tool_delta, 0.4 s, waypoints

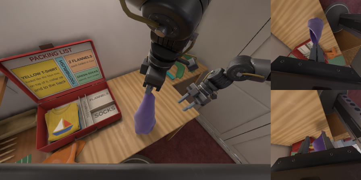R 256 508 293, -58 79 -20, 23 -7 -97, 43. L 47 298 235, -14 99 4, -30 -1 -95, 2. Base. Head 0 52. Camera 687, 0 79 62, 100 0 0

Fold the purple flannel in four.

R495502506492483494497 L502497499505500537501 B500500500
